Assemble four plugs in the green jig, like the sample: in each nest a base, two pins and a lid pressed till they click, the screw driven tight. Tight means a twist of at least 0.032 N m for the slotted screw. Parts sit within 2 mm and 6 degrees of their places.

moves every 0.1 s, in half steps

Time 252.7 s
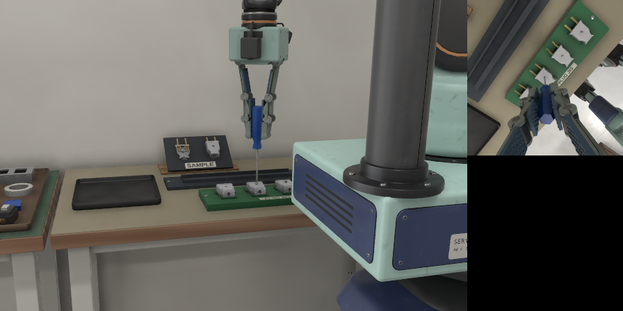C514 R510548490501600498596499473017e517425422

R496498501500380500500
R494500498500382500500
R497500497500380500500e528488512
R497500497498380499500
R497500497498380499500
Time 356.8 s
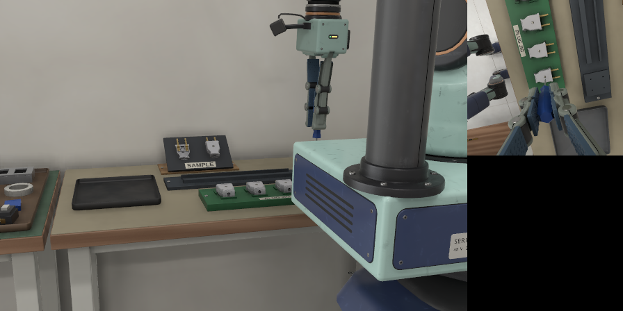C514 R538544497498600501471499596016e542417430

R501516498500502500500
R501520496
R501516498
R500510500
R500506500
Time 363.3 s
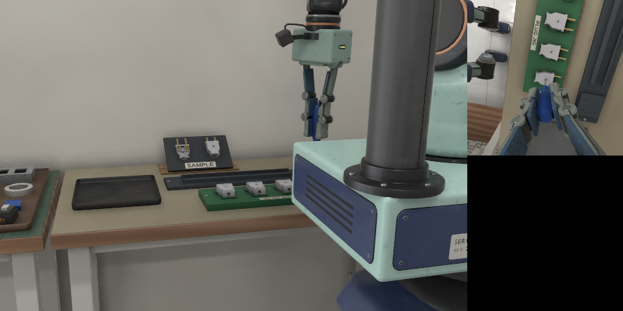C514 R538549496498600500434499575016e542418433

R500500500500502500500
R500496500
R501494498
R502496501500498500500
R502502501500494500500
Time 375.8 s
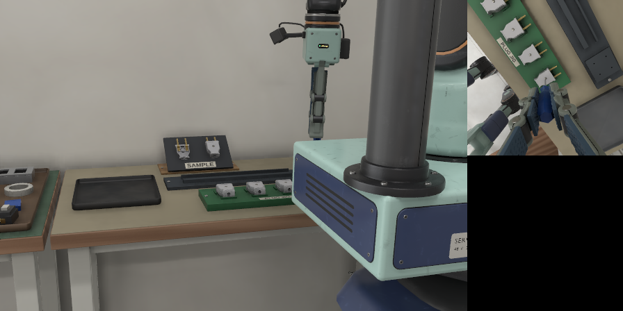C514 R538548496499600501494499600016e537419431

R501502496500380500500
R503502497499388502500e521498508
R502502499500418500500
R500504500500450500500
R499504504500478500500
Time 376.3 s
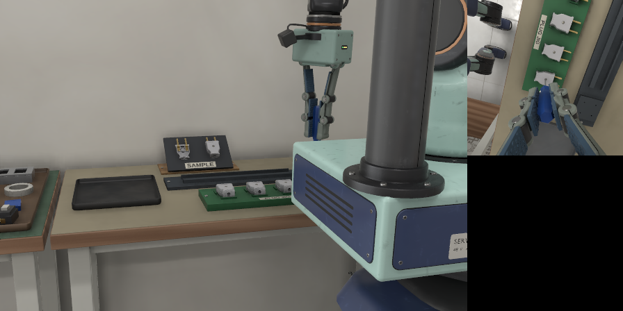C514 R539549496498600500427499568016e542418433

R498502506500498500500
R499502504500514500500
R500504500500522500500
R501502498500516500500
hold
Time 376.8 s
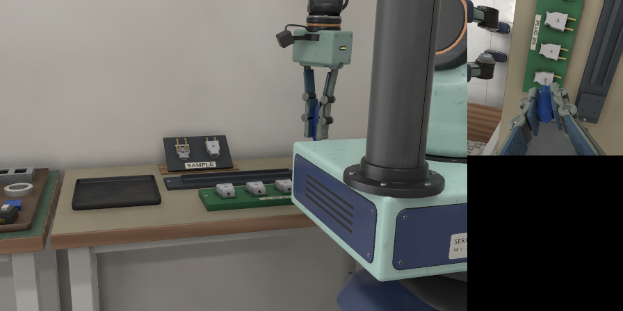C514 R539549496498600500434499575016e541418434

R500502500500502500500
hold
R500502500500510500500
R500502500500550500500
R499502502500594500500
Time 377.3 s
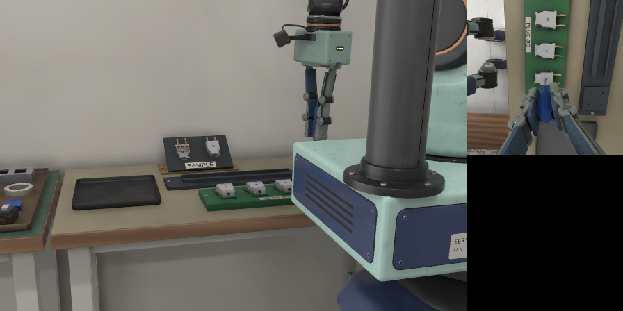C514 R539549496497600501456498590016e541418433

R499502502500616500500
R499502502500620500500e461510492
R501502502500620500500
R501502502501620498500
R501502502501620498500
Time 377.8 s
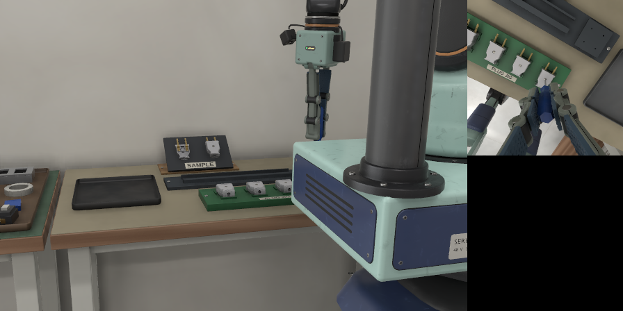C514 R538549497499600502562499579016e532421431

R503502503500620500500e448520494
R504502501500618500500
R504502501501620498500
R504502501501620498500e438534494
R504502499500618500500
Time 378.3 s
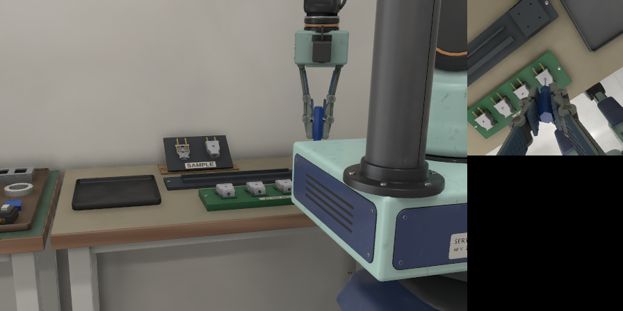C514 R539549497501600502598500479016e518427429

R504502499501620498500e435544495
R502500499501612498500
R502496499499570498500
R500492500498516499500
R500494500498454499500
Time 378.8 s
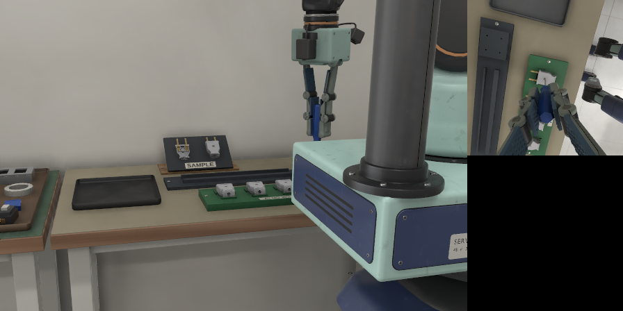C514 R540548497502600500570499429016e508434429

R498498501500404500500e542468499
R498500501500384500500
R498500501500382500500
R496498501498380499500e557466505
R496498499498380499500
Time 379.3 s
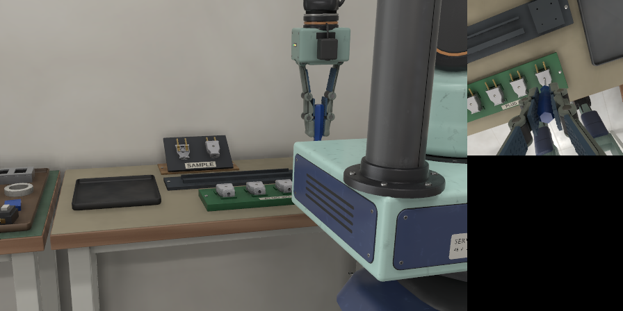C514 R539548497501600502596499528016e522425429

R495500497500382500500e550476505
R497500497499380502500
R499500498498380499500
R499500496498380499500e538488506
R499500496500382500500
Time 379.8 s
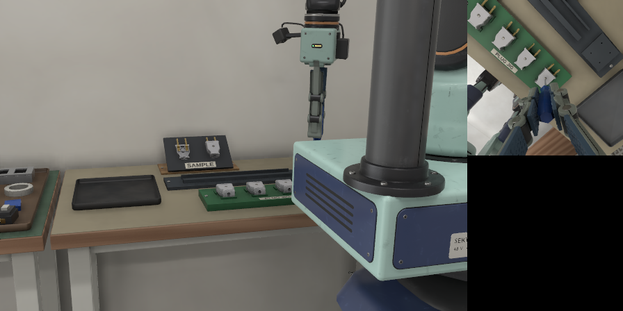C514 R538548496499600501517499599016e534420431

R502500494500380500500
R503502497500380500500e529494508
R503504497498386499500
R501504498498416499500
R502502501499452502500
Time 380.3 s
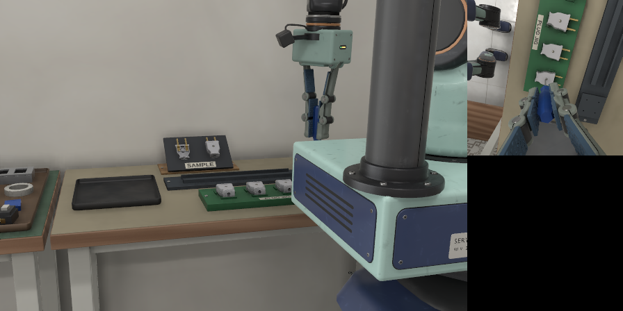C514 R539549496498600499430499571016e542418433

R499502504
R498502506500500500500
R497502503501514498500
R500504500502522501500
R501504498502518501500
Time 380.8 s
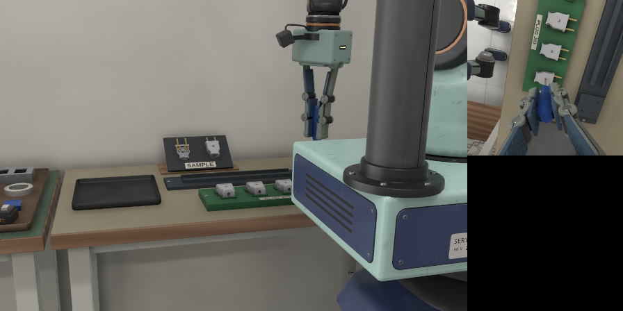C514 R539549496498600500434498575016e542418434

hold
hold
R500502500
R500500500
R500496500
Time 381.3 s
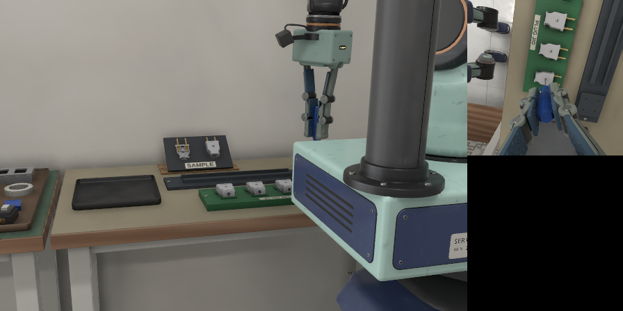C514 R539549496498600500435499576016e542418433

R501494498
R501496498500496500500
R500502500500494500500
R500506500500494500500
R500506500500496500500
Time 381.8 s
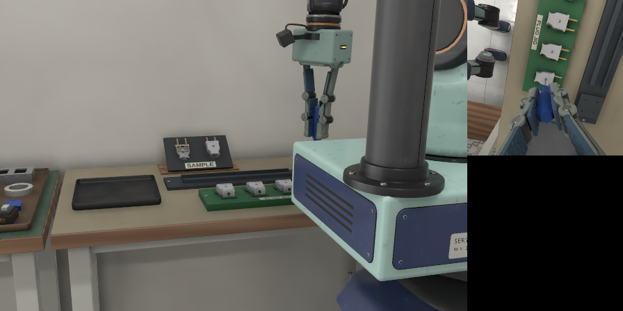C514 R539549496498600500432499573016e542418433

R501502504
R500502506500502500500
R499502504500506500500
R501502498500506500500
hold
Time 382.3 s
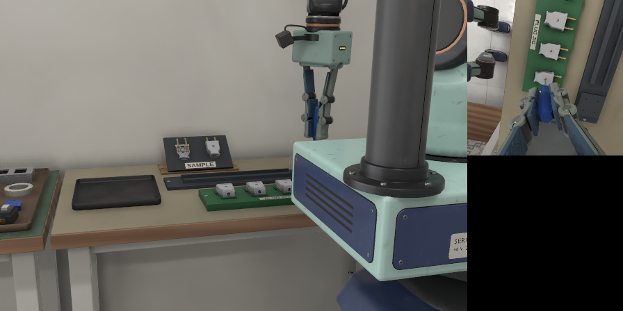C514 R539549496498600500434499575016e542418434

R501502498500502500500
hold
hold
R500502500500550500500e482504497
R500502500500600500500
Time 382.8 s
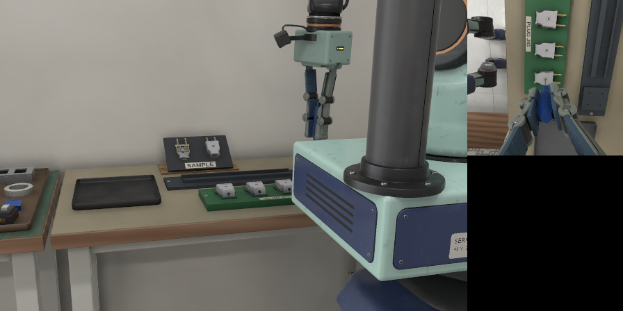C514 R539549496498600501456498590016e540418433

R499502502500618500500
R499502502500620500500e463510492
R501502502500620500500
R499502502500618500500
R501502502500618500500e452518494
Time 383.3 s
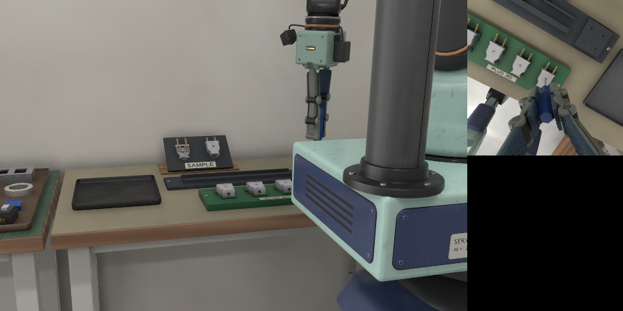C514 R539549497499600502561499579016e532421431

R501502502500620500500
R502502501501620498500
R504502501501620498500e442528493
R504502501500618500500
R504502501501620498500e435540497
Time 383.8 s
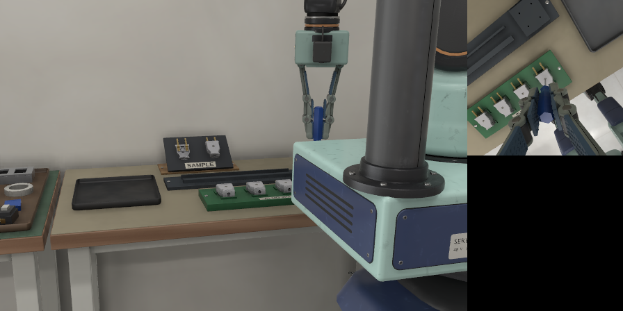C514 R539550497500600501598500479016e518427430

R502502501501620498500
R502500499501610498500
R502496501501570498500e464530497
R502492501500518500500
R498494499500454500500
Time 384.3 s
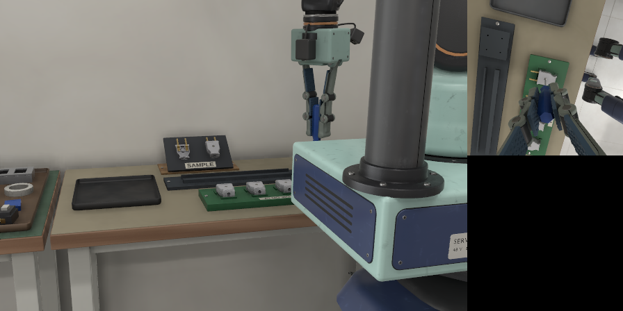C514 R539548497502600501570499429016e507434428

R498498499498406499500e543466501
R498500501498384499500
R496500501498380499500e559464505
R496498499500380500500
R496498499500380500500e555472504
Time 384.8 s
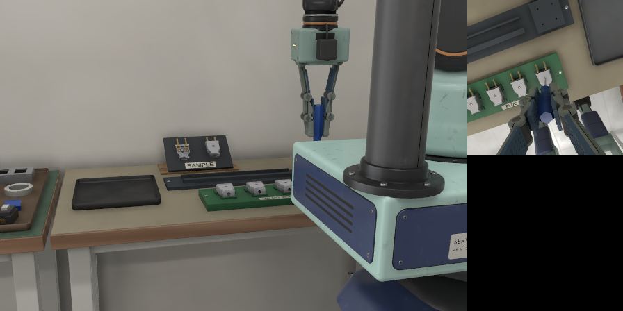C514 R539548497501600502596499529016e521425429

R497500497498382499500
R497502497498382499500
R499500498499380502500e545484508
R499498496499380502500
R499500496500380500500
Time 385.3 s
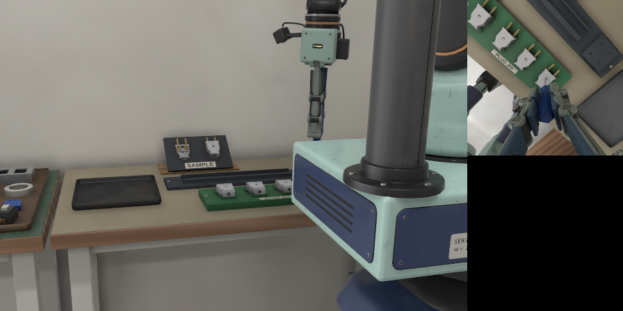C514 R538548497498600502516499599016e534420431

R501500496499380498500
R503502497498382499500e527496509
R503502497500388500500
R501504498500416500500
R500504500500450500500
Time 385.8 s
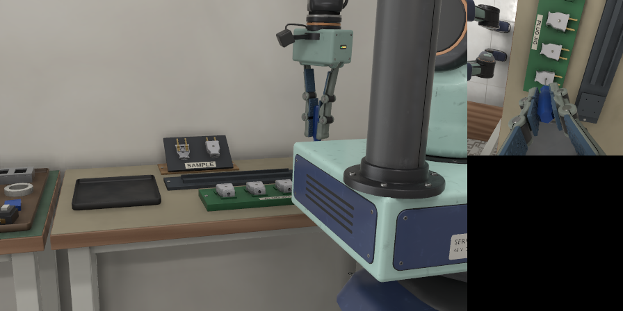C514 R539549496498600500430499572016e542418433

R499504504
R498502506500500500500
R499502504500514500500
R500504500502522501500
R501504498502518501500
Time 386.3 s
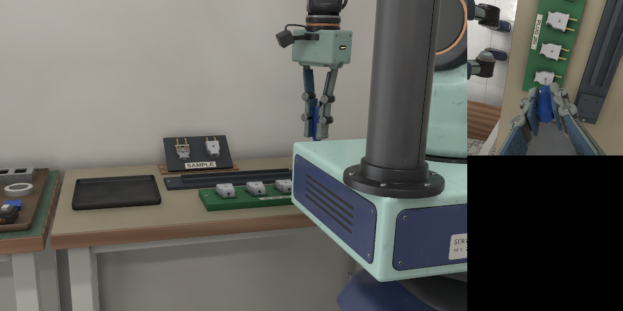C514 R539549496498600500433499575016e542418433

hold
hold
R500502500
R500500500
R500496500
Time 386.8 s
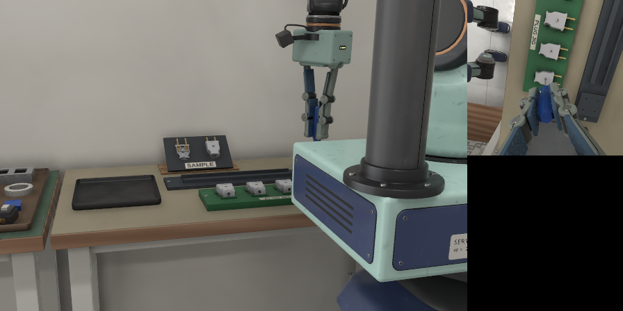C514 R539549496498600500435499576016e542418433

R500494500
R501496498500498500500
R501502498500494500500
R500504500500494500500
R500506500500496500500
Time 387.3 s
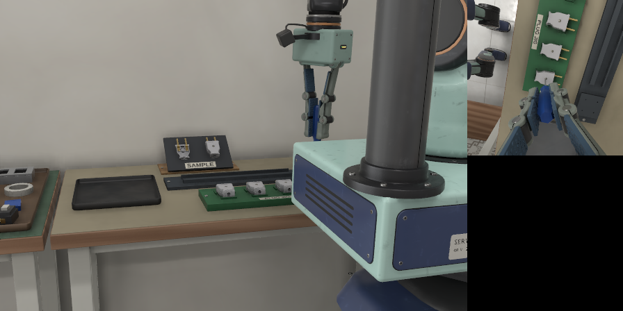C514 R539549496498600500432499573016e542418433

R499504504
R498502506500502500500
R499502504500506500500
R501502498500508500500
hold
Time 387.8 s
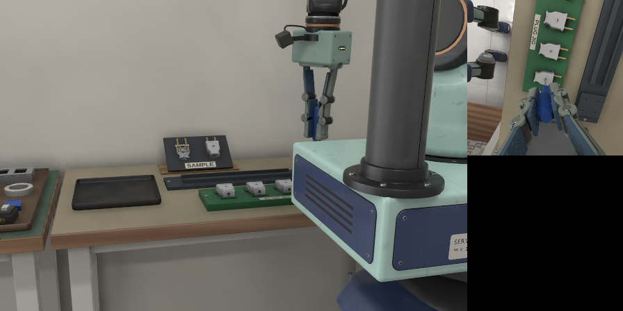C514 R539549496498600500435499576016e541419434

hold
hold
R500502500500550500500e482504497
R500502500500600500500
R499502502500618500500
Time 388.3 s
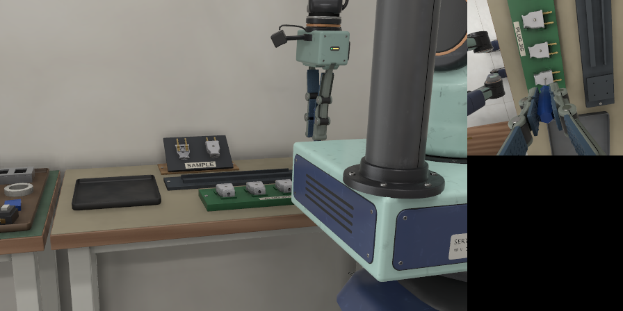C514 R539549496498600501477499597016e539419433

R499502502500618500500e462508494
R501502502500620500500
R501502502501620498500
R502502501501620498500e453518492
R504502501500620500500
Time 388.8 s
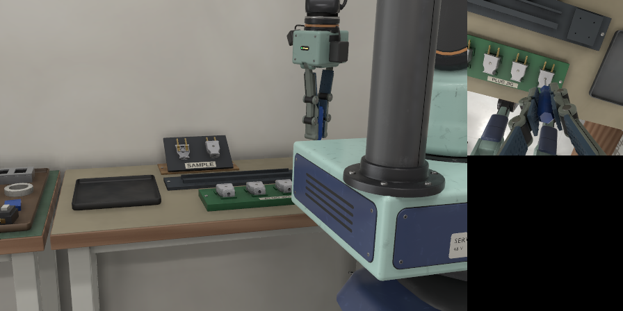C514 R539550497499600502577499564016e528422431

R504502501500620500500e444526493
R504502501501620498500
R502502501501618498500
R504502501501620498500e437540496
R504502499501620498500
